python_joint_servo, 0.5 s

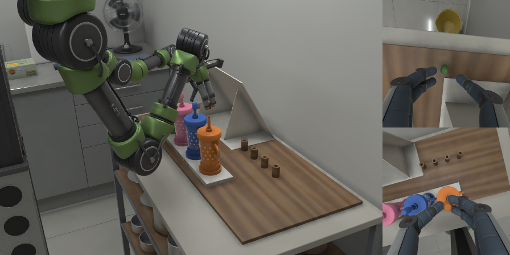R joints -24 18 125 25 -105 134, 508 1 1177, 27 -5 -96, -18 -98 0, 9, tips 0 -13 145, 12 12 146, -12 15 146. L joints 33 38 54 25 -59 140, 659 553 963, 0 0 -100, 100 0 0, 36, tips 0 27 146, 12 -26 146, -12 -26 146. Torso joints 744. Base. Camera -38 -1155 1698, 35 83 -43, 91 -40 -4
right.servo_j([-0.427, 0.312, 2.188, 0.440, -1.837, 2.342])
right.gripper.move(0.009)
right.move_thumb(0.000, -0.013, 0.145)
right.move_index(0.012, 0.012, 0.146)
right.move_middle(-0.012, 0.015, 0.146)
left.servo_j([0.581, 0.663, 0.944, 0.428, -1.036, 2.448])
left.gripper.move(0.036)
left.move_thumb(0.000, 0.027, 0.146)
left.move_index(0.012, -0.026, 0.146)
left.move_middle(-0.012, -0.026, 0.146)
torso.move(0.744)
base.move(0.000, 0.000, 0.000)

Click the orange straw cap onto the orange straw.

right.servo_j([-0.416, 0.256, 2.145, 0.458, -1.771, 2.320])
right.gripper.move(0.000)
right.move_thumb(0.000, -0.011, 0.144)
right.move_index(0.012, 0.011, 0.146)
right.move_middle(-0.012, 0.012, 0.145)
left.move_index(0.012, -0.027, 0.146)
